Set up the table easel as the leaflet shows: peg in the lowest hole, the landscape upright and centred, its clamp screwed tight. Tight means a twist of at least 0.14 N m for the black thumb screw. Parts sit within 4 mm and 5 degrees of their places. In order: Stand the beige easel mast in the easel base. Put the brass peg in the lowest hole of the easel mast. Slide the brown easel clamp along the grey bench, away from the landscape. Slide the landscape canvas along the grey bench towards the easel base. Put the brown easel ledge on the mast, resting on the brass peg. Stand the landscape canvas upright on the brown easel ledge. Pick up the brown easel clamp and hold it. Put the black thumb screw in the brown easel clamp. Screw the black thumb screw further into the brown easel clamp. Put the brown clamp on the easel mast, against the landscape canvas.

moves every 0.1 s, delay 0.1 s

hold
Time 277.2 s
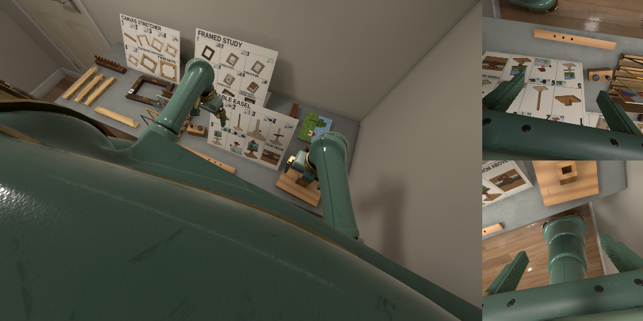C566 R551654303500600500587500451110e555606231 L469654366500600500413499550110e440603299 E530566

Re506500500
Re514499501
Re518498501
hold
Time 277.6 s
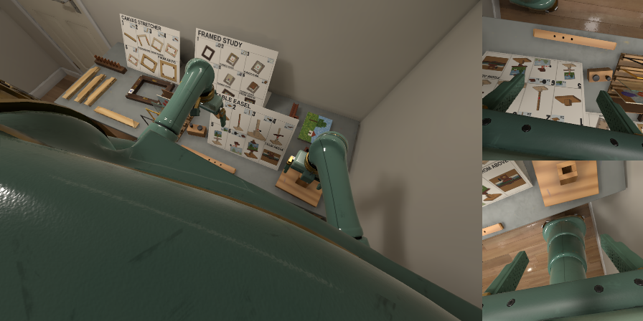C566 R551654303500600500587500451110e560606231 L469654366500600500413499550110e440603299 E530566

L500499499
hold
hold
hold
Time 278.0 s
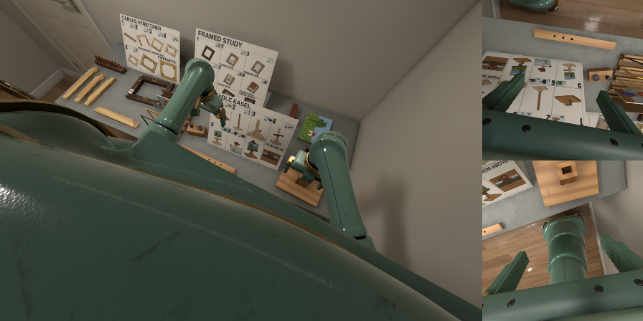C566 R551654303500600500587500451110e560606231 L469654366500600501413499550110e440603299 E530566

hold
B499502499
B496505497
B493510495
B491515493
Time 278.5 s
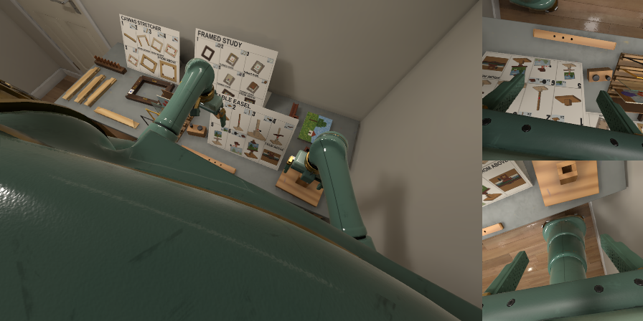C566 R551654303499600500587501451110e559606231 L469654365499600500413499550110e439603299 E530566

B488520490
B485524488
B483527487
B481530486
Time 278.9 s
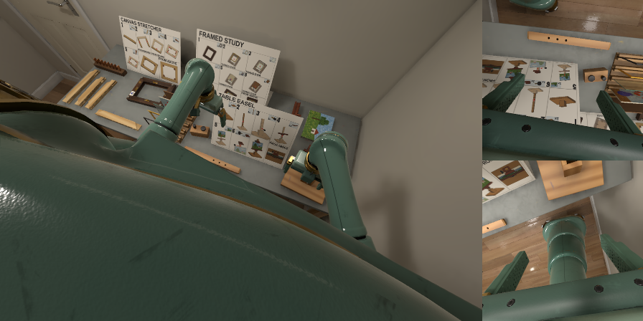C566 R551654303500600500587500451110e558606231 L469654365500600500413499550110e438603299 E530566

B480532484
B479533484
B479533484
B479533484
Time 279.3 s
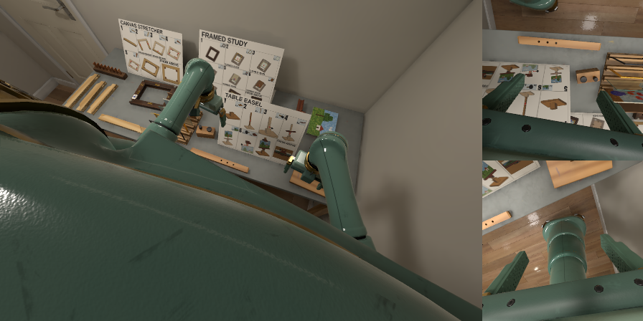C566 R551654303500600500587500451110e560606231 L470654366500600500413499550110e440603299 E530566

B480532484
B481529485
B483527487
B485524489
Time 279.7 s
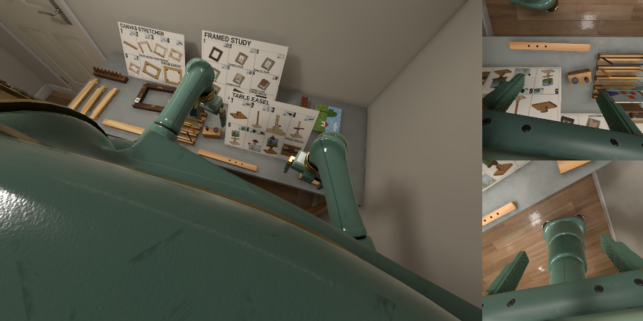C566 R551654303500600500587500451110e559606231 L470654365500600500413500550110e439603299 E530566

B487520490
B490515492
B494511495
B497506497
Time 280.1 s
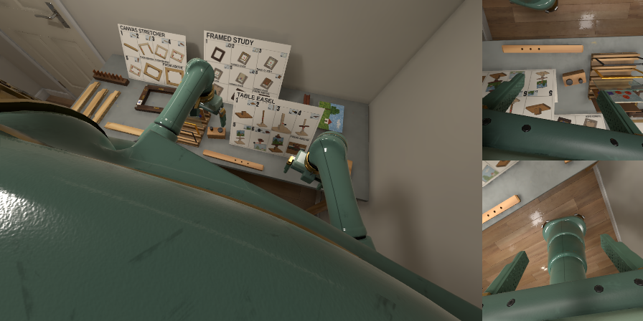C566 R551654303500600500587500451110e560606231 L470654366500600500413500550110e440603299 E530566

hold
hold
hold
hold
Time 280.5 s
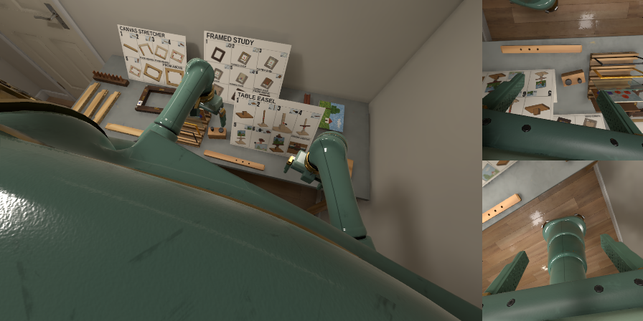C566 R551654303500600500587500451110e560606231 L469654365500600500413499550110e440603299 E530566

hold
hold
hold
hold
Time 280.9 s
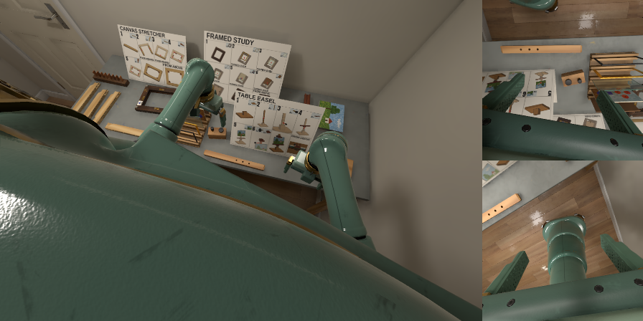C566 R551654303500600500587500451110e560606231 L470654365500600500413499550110e440603299 E530566

R500501499 L500501499
R500504500e500504500 L500504500e500504500
R500508500e500509500 L499508500e501509500
R500512500e500514500 L500512500e501514500
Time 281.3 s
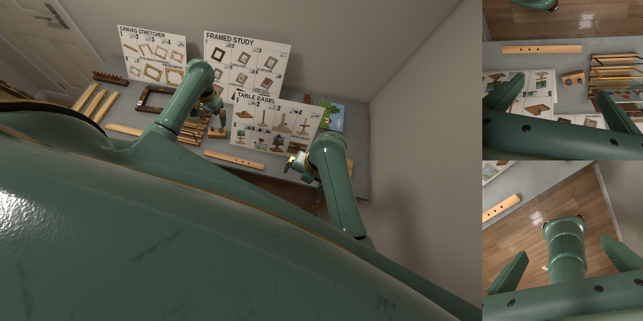C566 R551655303500600500587500451110e560606232 L469654366500600500413499550110e440604299 E530566

R500516500e500517500 L500516500e500517500
R500520499e500519500 L500520500e500519500
R500523499e501520500 L500523499e500520500
R500524500e501520500 L500524499e500521500
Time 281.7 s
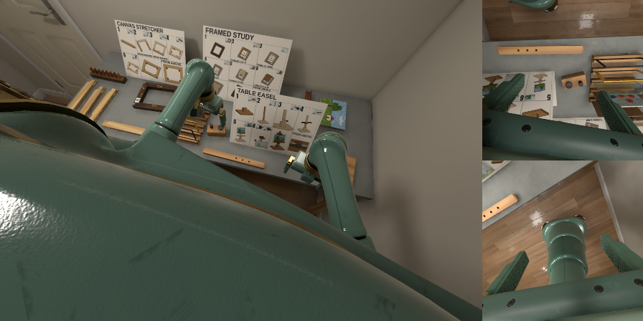C566 R551655303500600500587500451110e560607231 L469655365500600500413499550110e440604298 E530566

R500523500e501520500 L500522500e500521500
R500520500e500520500 L500520500e500520500
R500519500e500520500 L500519500e500520500
R499520500e500520500 L500520499e501520500
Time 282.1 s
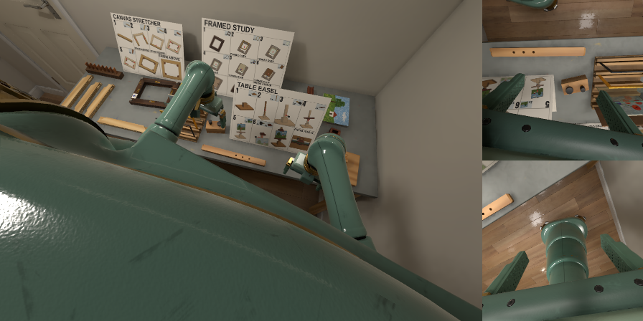C566 R551656303500600500587500451110e561606231 L469656365500600500413499550110e440603298 E530566

R500519499e500520500 L500519499e501520500
R500519499e500520500 L500520500e500520500
R500519500e500520500 L500519500e500520500
R500519500e500520500 L500518500e501520500
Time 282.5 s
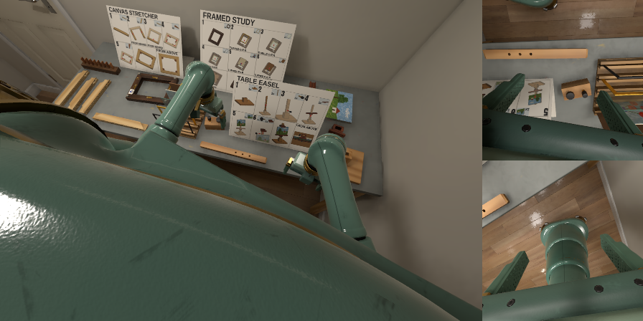C566 R551656303500600500587500451110e560606231 L469656365500600500413499550110e440603298 E530566

R500520500e500520500 L500520500e500520500
R500520499e500520500 L500520500e500520500
R500518499e500520500 L499518499e500520500
R500519500e500520500 L500519499e500520499
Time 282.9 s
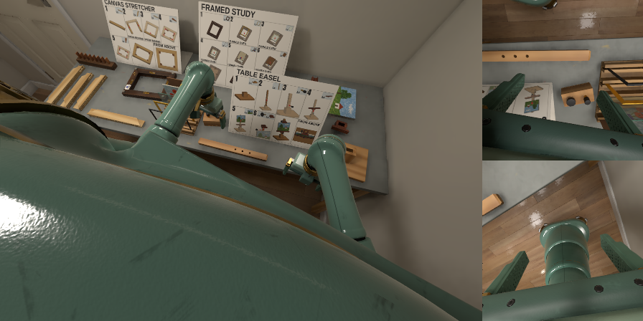C566 R550656302500600500587500451110e560607230 L469656365500600500413499550110e440604297 E530566

R500520500e500520501 L500519500e501520500
R500520500e500520500 L500520500e501520500
R500518500e500520500 L500519500e501520500
R500518499e500520500 L500519499e500520500
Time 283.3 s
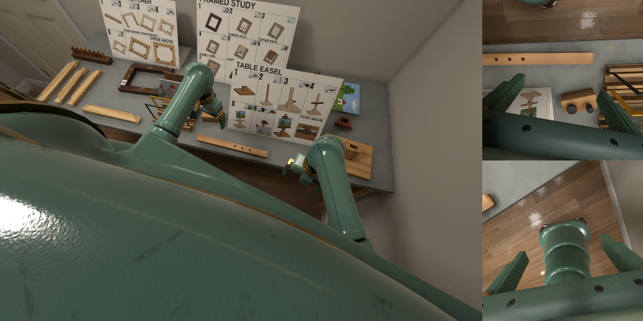C566 R550656302500600500587500451110e560607230 L469656364500600500413500550110e440605297 E530566

R499519499e500520500 L500518499e500520500
R500519500e500520501 L500518500e501520500
R500519500e500520501 L500519500e501520500
R500519500e500520500 L500519500e500520500
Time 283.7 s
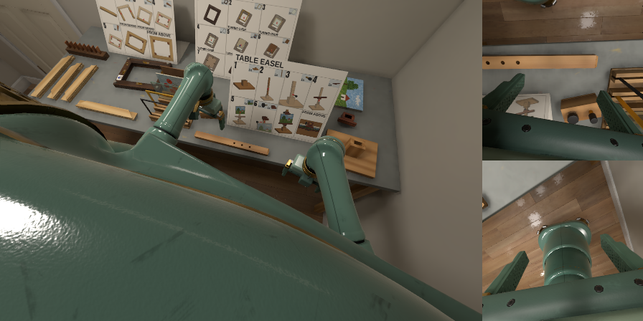C566 R550656301500600500587500451110e560607229 L468656363500600500413499550110e440605296 E530566

R500519500e500520500 L500519499e500520500
R500518500e500520500 L500519500e501520500
R500518500e500520500 L500518500e501521500
R500516500e499521500 L500515500e501521500
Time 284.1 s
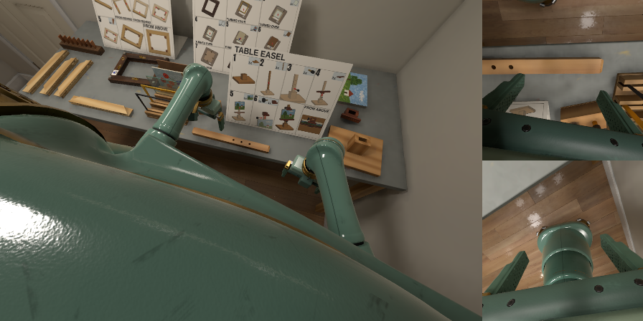C566 R549656300500600500587500451110e559607228 L468656362500600501413499550110e439604295 E530566

R500511499e498519500 L500511499e502519500
R500506499e499512500 L500507499e502512500
hold
L500500500
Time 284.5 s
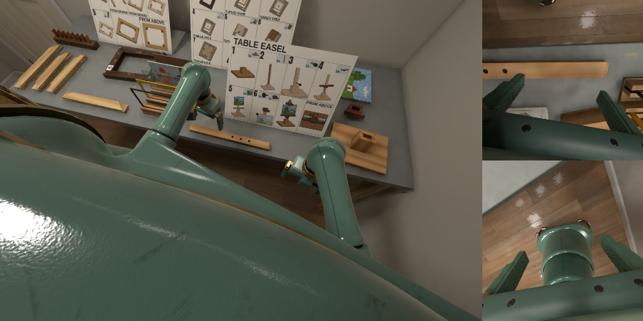C566 R549654299500600500587500451110e558607227 L467654361500600500413500550110e439604294 E530566

hold
R500501500
hold
R503500501501500500496 L502500499500503499486
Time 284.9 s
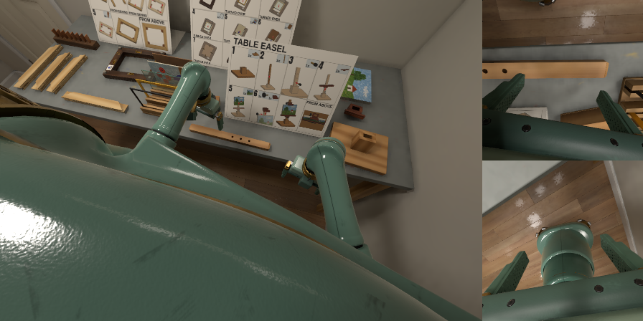C566 R549654299500600500587500451110e558607227 L467654361500600500413499550110e440604294 E530566

R520497507504498498500 L512500494499516495500
R538494515508496496497 L523500490499531491486
R547493519510496495500 L529500488500537489500
R547492519511496495497 L529499488501538488486
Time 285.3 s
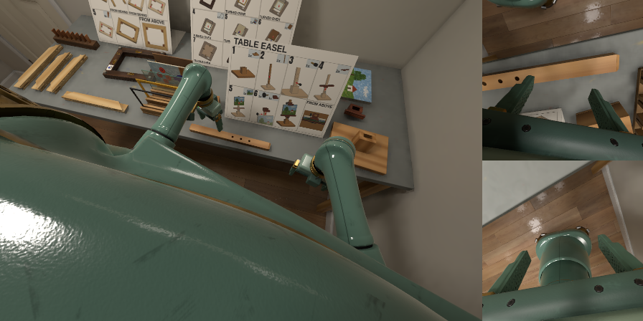C566 R562652305505599510589501455103e568605227 L476654358511599498439508579082e437604294 E530566

R546490520513496494500 L528499487503538487500
R546489522514496493496 L528499487504537487494
R545490523514496493500 L529498488506537487500
R545491524515496494497 L528498489507535486500e501501498
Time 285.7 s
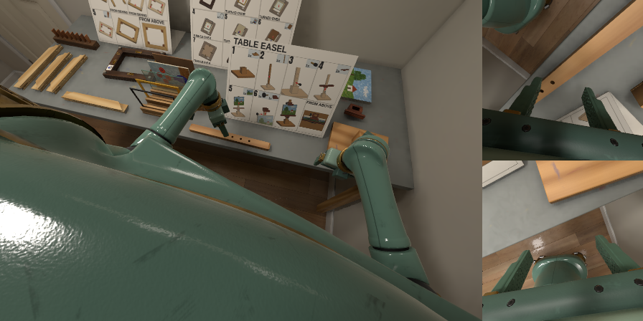C566 R583648315513595530592500461096e581602226 L488653352526596493495509599062e435604295 E530566

R544492526516497494500 L522499490506528488500e503502497
R543493527515498494500 L516499493505520491500
R542494529514498494500 L508499496503511495500
R540496528513499495500
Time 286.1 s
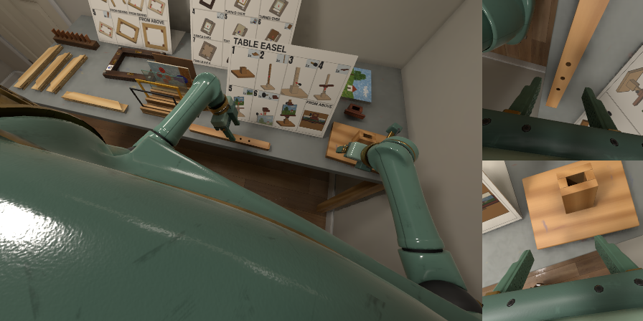C566 R602645327519584550594500465093e590597227 L496653349536593490527500596062e436604294 E530566

R532498523511499496500 L500500500
R523499516508500497500
R512499508504500498500
hold
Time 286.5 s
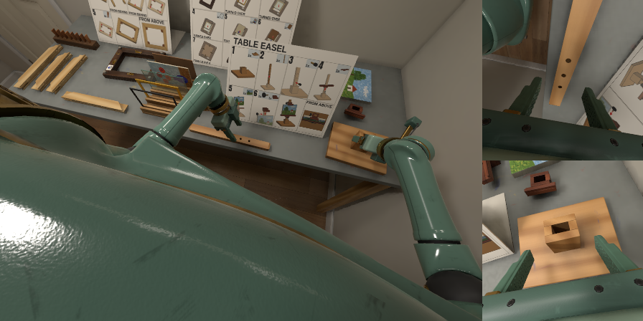C566 R613644335522577560594500466093e593594230 L496653349536593490528500596062e436604294 E530566

hold
hold
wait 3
R499501500
hold
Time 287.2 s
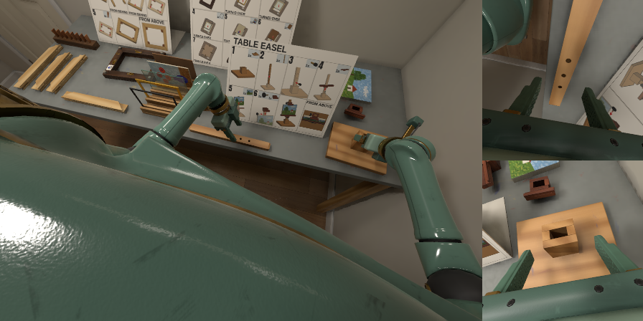C566 R612644335522577560594500466093e593595230 L496653349536593490527500596062e436604294 E530566

R499500499
hold
hold
L506513499501500500500
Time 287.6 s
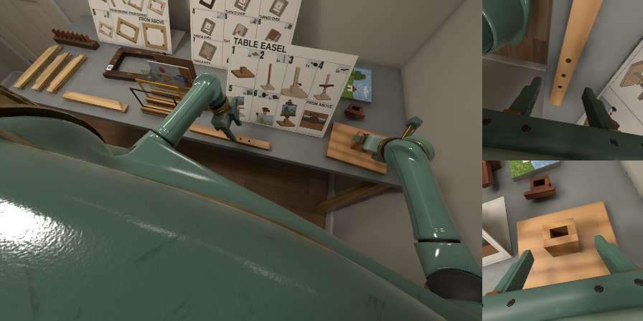C566 R612645334522577560594500466093e593595230 L496653349536593490527500596062e436604294 E530566

L513527497
L513529497
L510524497
R500499500 L506516498
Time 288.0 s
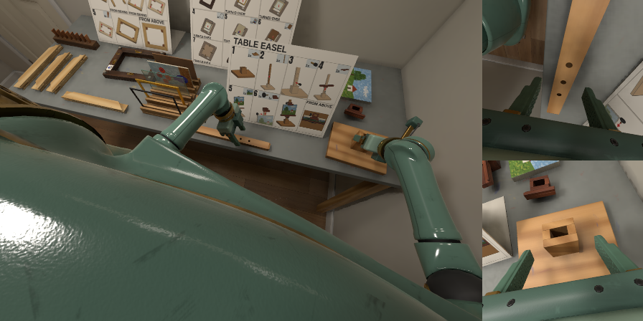C566 R612645334522577560594500466093e593595230 L500663349536593490528500596062e441605293 E530566

L503507498
L501502499
hold
hold
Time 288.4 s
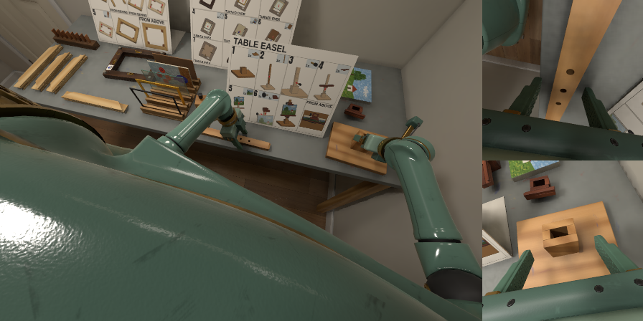C566 R612645334522577560594500466093e593595230 L502667348536593490528499596062e442605293 E530566

L500500500500500500460
L500500500500500500460
L500499500500500500460
L500499500500500500490
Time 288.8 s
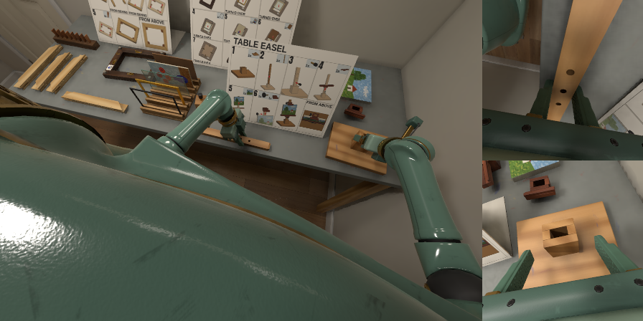C566 R612645334522577560594500466093e593595230 L502667348536593490528500596029e442605293 E530566

L499499500500500500490
L499499500500500500490
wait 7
L500499499
hold
hold
L500499500
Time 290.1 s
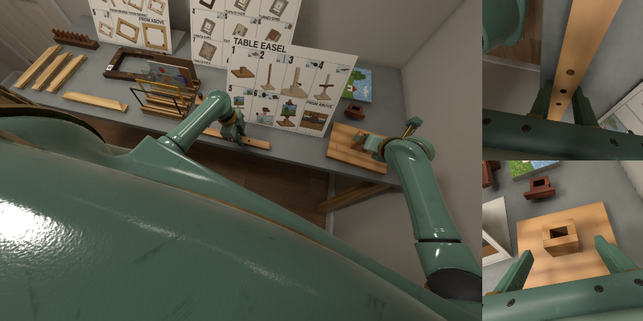C566 R612645334522577560594500466093e593595230 L502667348536593490528500596029e442605293 E530566

L500498500
L500494500
L499487500
L499476500
L498468498e495500498
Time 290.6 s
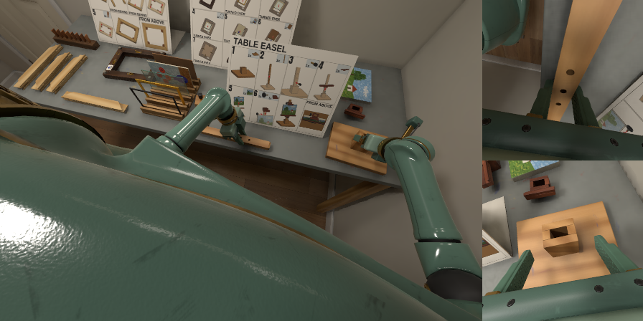C566 R612645334522577560594500466093e593595230 L501662348536593490528499596029e440605293 E530566

L487474491502499500500
L473484486504499500500
L464493489503499500500
L461499494
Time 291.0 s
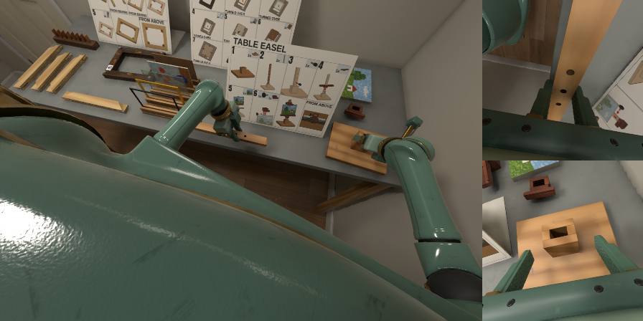C566 R612645335522577560594500466093e593595230 L493653344536593495526495596029e430605287 E530566

L461503500498501500500
L464505504496502501500e482493503
L477503504496502501500e492496504
hold
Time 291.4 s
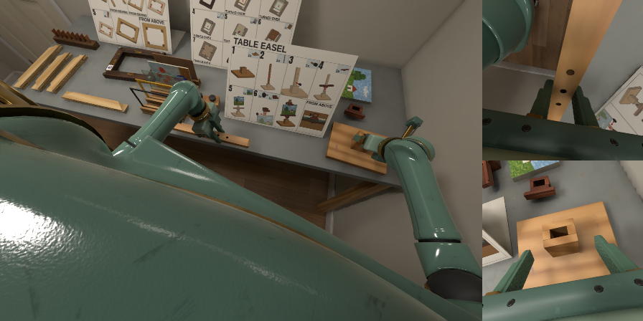C566 R612645334522577560594500466093e593595230 L478654345536593491527499596029e422603286 E530566

hold
hold
hold
hold
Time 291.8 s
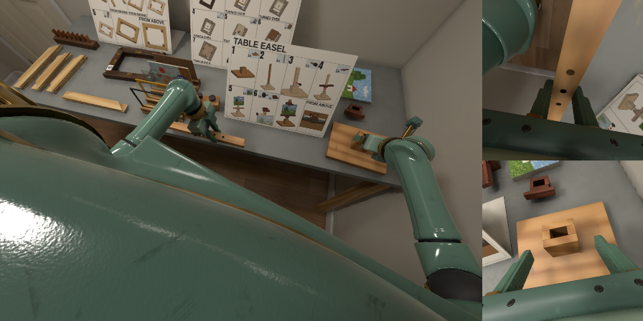C566 R612645334522577560594500466093e593595230 L477654345536593490528500596029e422603286 E530566

R502511510501500500500
R505522520
R506523522501500499500 L500500500
R505520518
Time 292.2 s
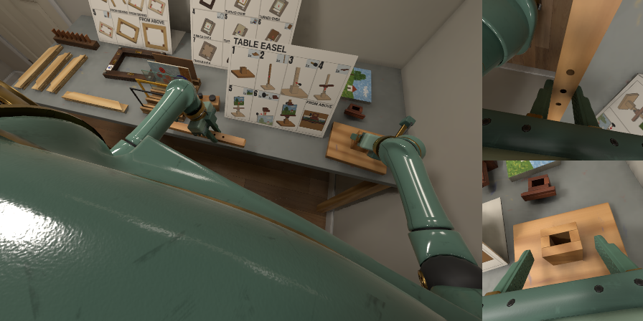C566 R614653342523576561594500466093e590593238 L477654345536593490528500596029e422603286 E530566

R503512510
R502505504
hold
hold
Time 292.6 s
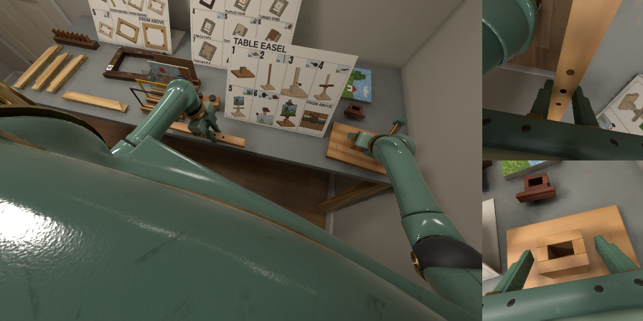C566 R615656344523576561594499466093e589591243 L477654345536593490528500596029e422603286 E530566

hold
R500500500500500500460
R500500500500500500460
R500499500500500500460
R500499499500500500460
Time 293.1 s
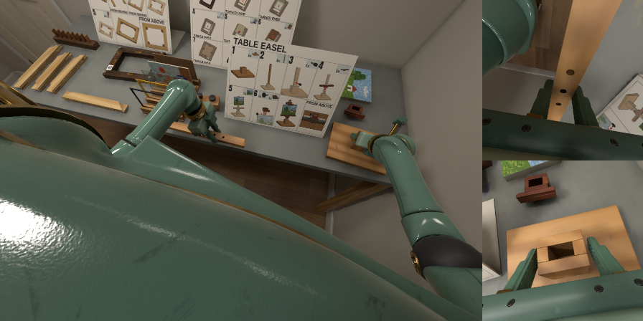C566 R615656344522576561594500466058e589591244 L477654345536593490528500596029e422603286 E530566

R500499500500500500490
R500499500500500500490
R500499500500500500490
hold
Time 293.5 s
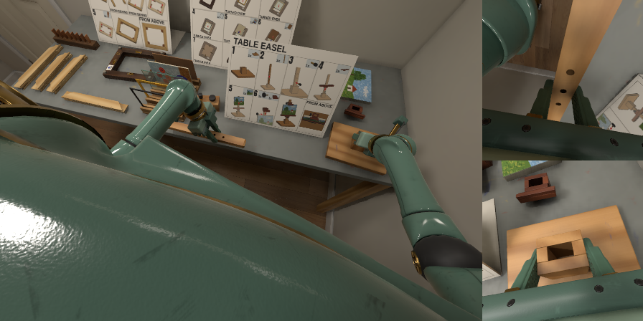C566 R615656344522576561594500466058e589591244 L477654345536593490528500596029e422603286 E530566

hold
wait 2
R498493495
R496489488500499499500
R492488478500497500500
